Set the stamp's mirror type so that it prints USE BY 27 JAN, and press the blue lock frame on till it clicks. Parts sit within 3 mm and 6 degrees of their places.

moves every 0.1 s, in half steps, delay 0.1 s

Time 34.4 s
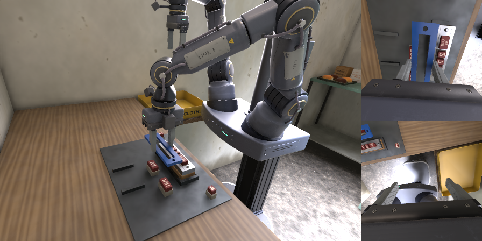C526 R497526466500600500459500591110e541472531 L495588381500600500586500550047e562488377

L536522522
L517518511
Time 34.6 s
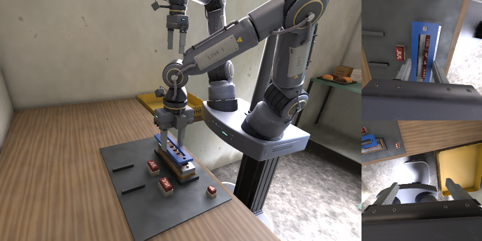C526 R497526466500600500459500591110e541472531 L502590385500600500586500550047e565486378

hold
L503502499
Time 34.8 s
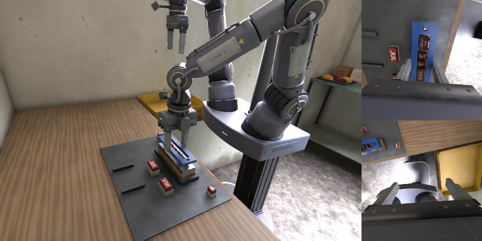C526 R497526466500600500459500591110e541472531 L504592387500600500586500550047e565486378

hold
hold
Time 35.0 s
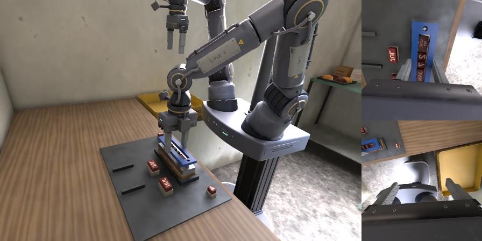C526 R497526466500600500459500591110e541472531 L504592386500600500586500550047e565486378

L502500501
L500502500
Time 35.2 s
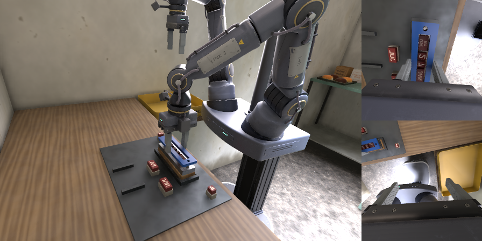C526 R497526466500600500459500591110e541472531 L504593386500600500586500550047e565486378

L500504500
L502506501
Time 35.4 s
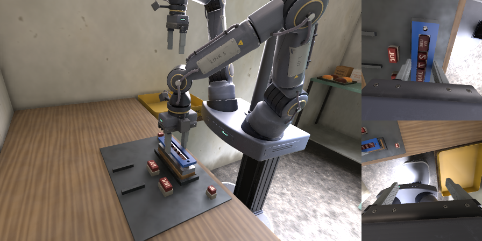C526 R497526466500600500459500591110e541472531 L504593386500600500586500550047e565486378

L502508501
L502510501
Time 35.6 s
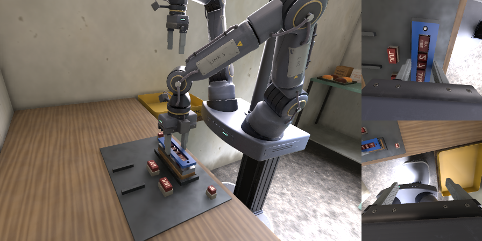C526 R497526466500600500459500591110e541472531 L504594386500600500586500550047e564486377

hold
hold
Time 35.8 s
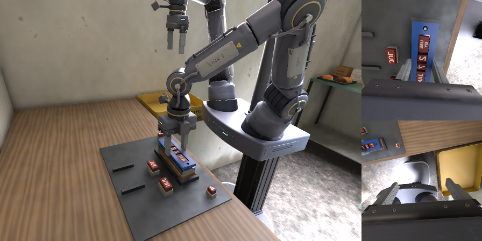C526 R497526466500600500459500591110e541472531 L504595386500600500586499550047e564487377

hold
L502504501
L502510501
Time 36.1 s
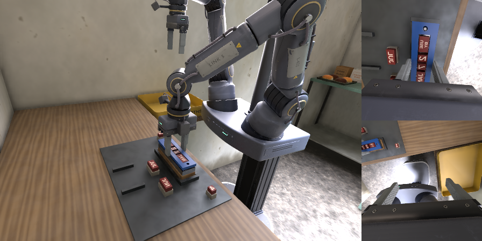C526 R497526466500600500459500591110e541472531 L504595386500600500586500550047e563487377

L502516501
L502518501
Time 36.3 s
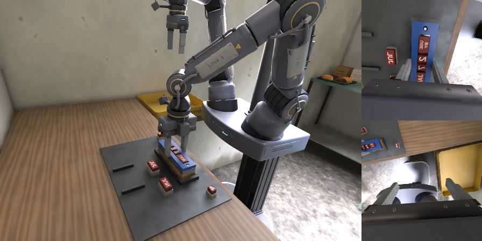C526 R497526466500600500459500591110e541472531 L504596386500600500586500550047e563487377

L502528501
L502534501
